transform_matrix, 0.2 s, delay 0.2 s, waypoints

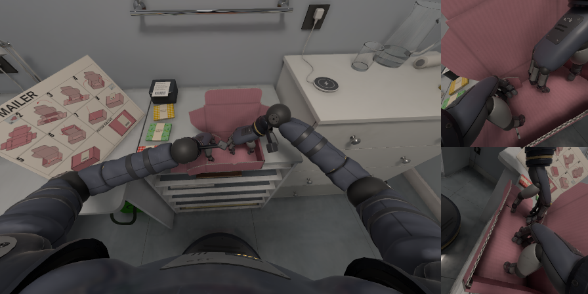R 491 -58 800, 3 -7 -100, 5 100 -7, 50, tips 15 14 124, 21 79 125, 4 80 125, -13 79 122, -28 82 109. L 480 58 805, 7 -25 -96, -100 -5 -6, 49, tips 15 -14 124, 21 -78 125, 4 -79 125, -12 -80 122, -28 -82 109. Base. Camera 120 4 1356, 57 3 -82, 6 -100 0
right matrix: -0.998 0.054 0.034 0.491 0.051 0.996 -0.070 -0.058 -0.038 -0.068 -0.997 0.800; gripper: 0.050; thumb: 0.015 0.014 0.124; index: 0.021 0.079 0.125; middle: 0.004 0.080 0.125; ring: -0.013 0.079 0.122; little: -0.028 0.082 0.109
left matrix: 0.031 -0.997 0.065 0.480 -0.966 -0.047 -0.254 0.058 0.257 -0.055 -0.965 0.805; gripper: 0.049; thumb: 0.015 -0.014 0.124; index: 0.021 -0.078 0.125; middle: 0.004 -0.079 0.125; ring: -0.012 -0.080 0.122; little: -0.028 -0.082 0.109
base: 0.000 0.000 0.000

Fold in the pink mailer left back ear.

right matrix: -0.998 0.050 0.027 0.491 0.048 0.995 -0.091 -0.060 -0.032 -0.089 -0.995 0.792; gripper: 0.051; thumb: 0.016 0.014 0.124; index: 0.021 0.083 0.126; ring: -0.013 0.079 0.121; little: -0.027 0.082 0.109
left matrix: 0.032 -0.998 0.062 0.470 -0.966 -0.047 -0.254 0.071 0.256 -0.052 -0.965 0.805; thumb: 0.015 -0.015 0.124; index: 0.022 -0.078 0.125; little: -0.027 -0.082 0.109
